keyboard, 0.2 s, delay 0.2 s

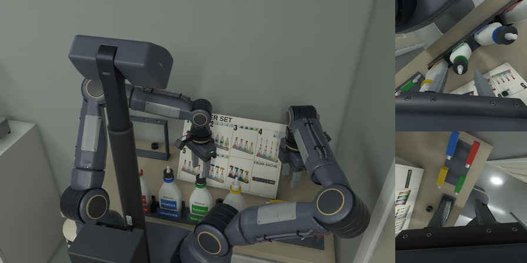R 284 753 832, 0 100 0, 23 0 -97, 52. L 6 794 925, 0 100 0, -57 0 82, 52. Base. Camera 1891, 0 57 82, 100 1 0

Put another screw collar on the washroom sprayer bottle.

L> a13 r2 w20 k2 q12 j1
